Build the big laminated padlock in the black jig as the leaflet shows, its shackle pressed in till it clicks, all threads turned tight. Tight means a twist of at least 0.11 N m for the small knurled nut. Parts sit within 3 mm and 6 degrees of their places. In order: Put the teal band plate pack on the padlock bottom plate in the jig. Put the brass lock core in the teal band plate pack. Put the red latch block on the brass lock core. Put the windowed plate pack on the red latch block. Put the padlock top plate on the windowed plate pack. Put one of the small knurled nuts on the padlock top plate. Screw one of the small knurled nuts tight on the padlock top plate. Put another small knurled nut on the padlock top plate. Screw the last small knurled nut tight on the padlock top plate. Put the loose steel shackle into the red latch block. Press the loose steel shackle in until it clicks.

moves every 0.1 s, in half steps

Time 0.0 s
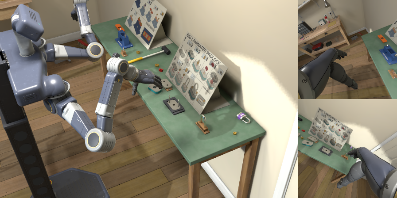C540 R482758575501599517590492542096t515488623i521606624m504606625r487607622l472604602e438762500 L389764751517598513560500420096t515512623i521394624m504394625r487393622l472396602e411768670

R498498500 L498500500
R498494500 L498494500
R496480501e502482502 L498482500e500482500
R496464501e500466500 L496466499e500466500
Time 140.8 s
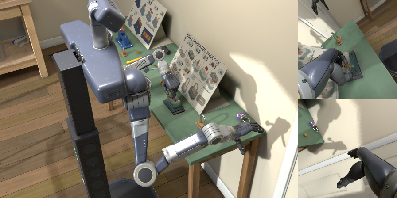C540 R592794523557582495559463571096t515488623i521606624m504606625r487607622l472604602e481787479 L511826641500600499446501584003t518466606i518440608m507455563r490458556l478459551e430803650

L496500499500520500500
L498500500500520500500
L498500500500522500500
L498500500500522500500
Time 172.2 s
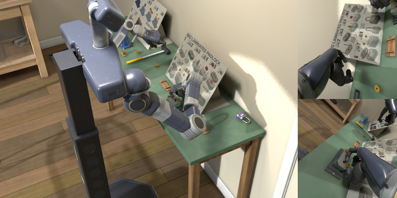C540 R522826631500600500449500586005t508533606i528561609m506545570r490542562l478540556e531781533 L500794717539586532411525538014t517474606i517432608m507457574r490460566l478461559e413793665

Rt502507499i497493498
Rt506509498i495491497
Rt507507498i496493497
hold
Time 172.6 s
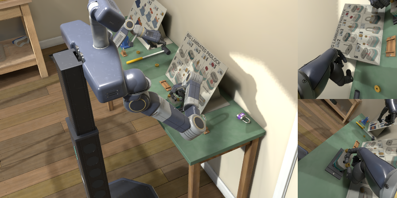C540 R522826630500600500449500586000t509537607i526556608m506545570r490542562l478540556e531781533 L500794717539586532411525538014t517474606i517432608m507457574r490460566l478461559e413793665

Rt506505497i496495497
Rt507505497
Rt507506496i495495496
Rt507506496i496494496
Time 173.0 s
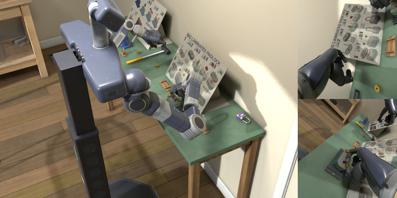C540 R522826631500600500449500586002t513534607i523558609m506545570r490542562l478540556e531781533 L500794717539586532411525538014t517474606i517432608m507457574r490460566l478461559e413793665

Rt507507496
Ri499493496
Rt504508496
Rt502499500i498500500
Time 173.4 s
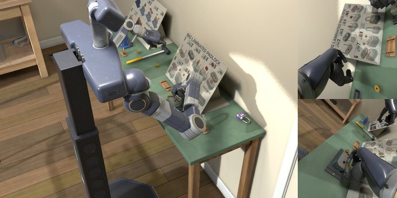C540 R522826631500600500449500586003t517534607i519559609m506545570r490542562l478540556e531781533 L500794717539586532411525538014t517474606i517432608m507457574r490460566l478461559e413793665

Ri498503500
Rt502497500i499504500
Rt499498499i501503499
Rt494499500i505501500
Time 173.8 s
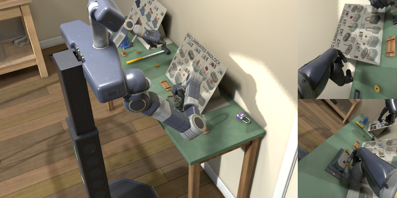C540 R522826630500600500449500586008t519531606i518563609m506545570r490542562l478540556e531781533 L500794717539586532411525538014t517474606i517432608m507457574r490460566l478461559e413793665

Rt490501500i509498500
Rt489502500i509496500
Rt494503500i505495500
Rt500506499i499494498
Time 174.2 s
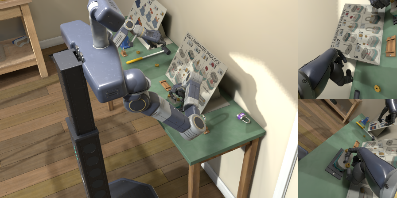C540 R522826630500600500449500586004t507533606i528559609m506545570r490542562l478540556e531781533 L500794717539586532411525538014t517474606i517432608m507457574r490460566l478461559e413793665

Rt505509498i496492497
Rt506509498i495492497
Rt506506498
Ri496494497
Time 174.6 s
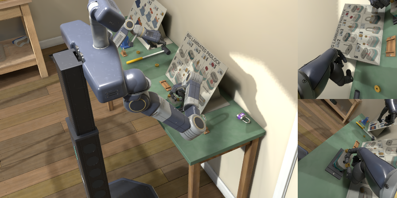C540 R522825630500600500449500586000t509536607i526556609m506545570r490542562l478540556e531781533 L500794717539586532411525538014t517474606i517432608m507457574r490460566l478461559e413793665

Rt507505497
Rt507506496i496494496
Rt507506496i496494496
Rt507507496i496494496
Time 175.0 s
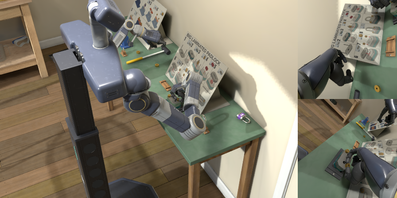C540 R522826631500600500449500586002t513534607i522558609m506545570r490542562l478540556e531781533 L500794717539586532411525538014t517474606i517432608m507457574r490460566l478461559e413793665

Rt506507496
Rt505508496
Rt504508496i500492496
Rt501499499i499501499
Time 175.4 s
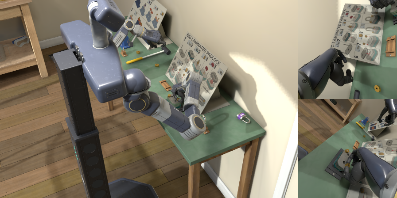C540 R522826631500600500449500586004t518533607i518559609m506545570r490542562l478540556e531781533 L500794717539586532411525538014t517474606i517432608m507457574r490460566l478461559e413793665

Rt501498499i499504499
Rt500497500
Rt496498500i503502500
Rt491500500i508499500
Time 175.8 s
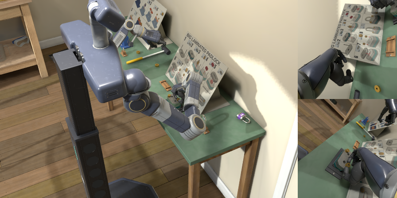C540 R522826630500600500449500586008t518531606i518563608m506545570r490542562l478540556e531781533 L500794717539586532411525538014t517474606i517432608m507457574r490460566l478461559e413793665

Rt489502500i510497500
Rt492503500i508496500
Rt498504500i502494500
Rt503507499i497492498
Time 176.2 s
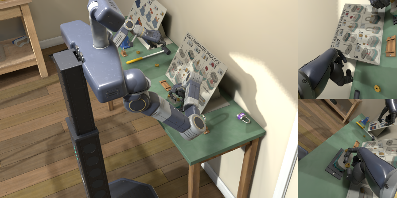C540 R522826630500600500449500586003t507534606i529559608m506545570r490542562l478540556e531781533 L500794717539586532411525538014t517474606i517432608m507457574r490460566l478461559e413793665

Rt506509498i494491497
Rt506507498
hold
Rt506505497i497495497
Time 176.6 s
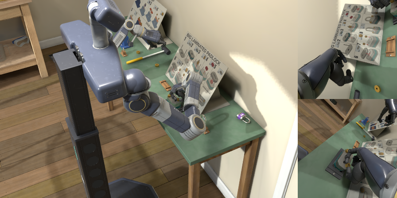C540 R522826630500600500449500586000t510536607i525556609m506545570r490542562l478540556e531781533 L500794717539586532411525538014t517474606i517432608m507457574r490460566l478461559e413793665

Rt506505497
Rt507506496i496495496
Rt507506496i496495496
Rt507507496i496494496
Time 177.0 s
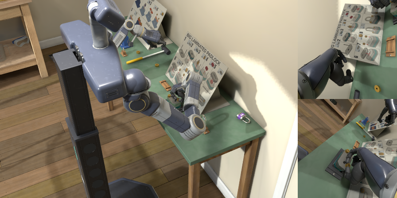C540 R522826630500600500449500586002t515534607i522558609m506545570r490542562l478540556e531781533 L500794717539586532411525538014t517474606i517432608m507457574r490460566l478461559e413793665

hold
Rt504508496
Rt501499500i499500500
Rt500498499i499504499
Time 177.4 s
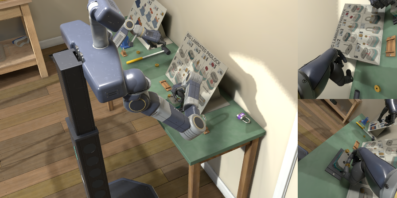C540 R522826631500600500449500586003t519534606i519559609m506545570r490542562l478540556e531781533 L500794717539586532411525538014t517474606i517432608m507457574r490460566l478461559e413793665

Rt500497499i499505499
Rt497498500i501503500
Rt493500500i506500500
Rt489502500i509497500
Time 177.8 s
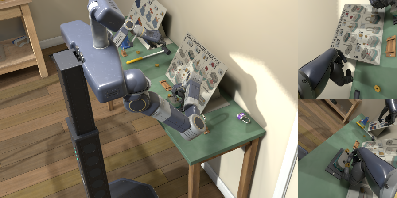C540 R522826630500600500449500586008t516531606i520563609m506545570r490542562l478540556e531781533 L500794717539586532411525538014t517474606i517432608m507457574r490460566l478461559e413793665

Rt490502501i509496500
Rt495503500i504495499
Rt501506499i499493498
Rt505509498i495491497
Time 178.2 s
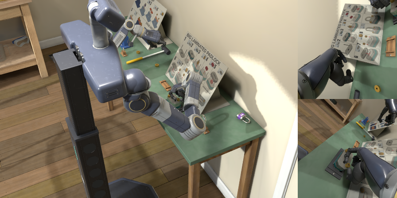C540 R522826630500600500449500586001t507535606i528557608m506545570r490542562l478540556e531781533 L500794717539586532411525538014t517474606i517432608m507457574r490460566l478461559e413793665

Rt507507498
Ri496495498
Rt506506497
Rt506506497i496495497
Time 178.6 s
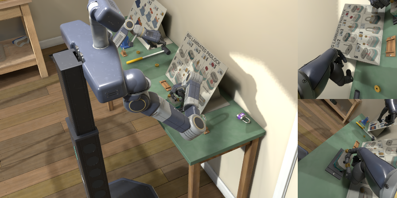C540 R522825630500600500449500586000t510535607i525556609m506545570r490542562l478540556e531781533 L500794717539586532411525538014t517474606i517432608m507457574r490460566l478461559e413793665

Rt507506497
Rt507507496i496494496
Rt507507496
hold
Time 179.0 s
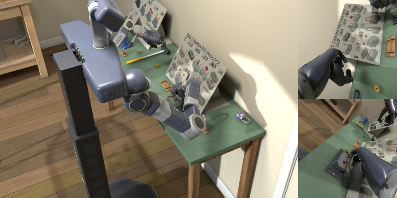C540 R522826631500600500449500586003t516534607i520559609m506545570r490542562l478540556e531781533 L500794717539586532411525538014t517474606i517432608m507457574r490460566l478461559e413793665

Rt504508496i499493496
Rt502500500i499500500
Rt502499499i499502499
Rt501497499i499504499
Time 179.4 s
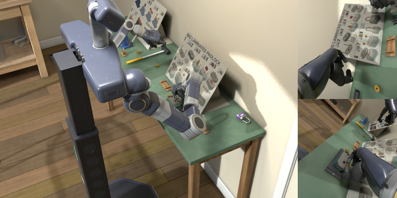C540 R522826631500600500449500586004t518533607i518560609m506545570r490542562l478540556e531781533 L500794717539586532411525538014t517474606i517432608m507457574r490460566l478461559e413793665

Rt499498499i500503499
Rt495499500i504502500
Rt491501500i509499500
Rt489502500i510496500
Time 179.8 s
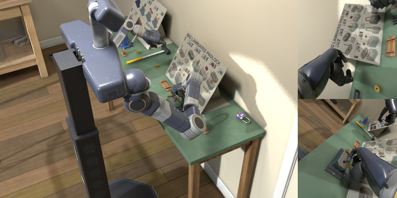C540 R522826630500600500449500586007t514532606i523563608m506545570r490542562l478540556e531781533 L500794717539586532411525538014t517474606i517432608m507457574r490460566l478461559e413793665

Rt493502500i506495500
Rt499505500i500494499
Rt504508499i496492498
Rt506509498i495491497
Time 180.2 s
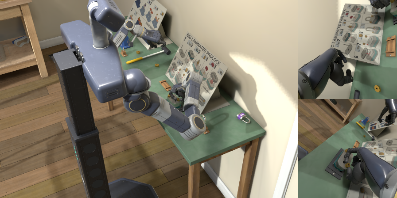C540 R522826630500600500449500586000t508536606i527556607m506545570r490542562l478540556e531781533 L500794717539586532411525538014t517474606i517432608m507457574r490460566l478461559e413793665

Rt506506498i496494498
Rt506506498
Rt507505497
Rt507506496i496495496
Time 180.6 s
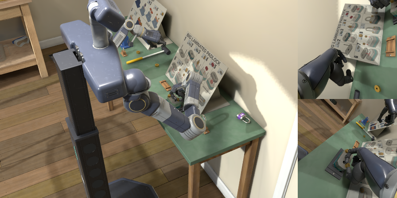C540 R522825631500600500449500586000t510536607i525556609m506545570r490542562l478540556e531781533 L500794717539586532411525538014t517474606i517432608m507457574r490460566l478461559e413793665

Rt507506496i495495496
Rt507506496
Rt506507496i497493496
Rt506507496
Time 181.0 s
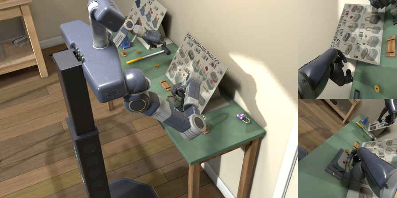C540 R522826631500600500449500586003t516534607i520560609m506545570r490542562l478540556e531781533 L500794717539586532411525538014t517474606i517432608m507457574r490460566l478461559e413793665

hold
Rt501499500i499500500
Rt500498499i499504499
Rt500497500
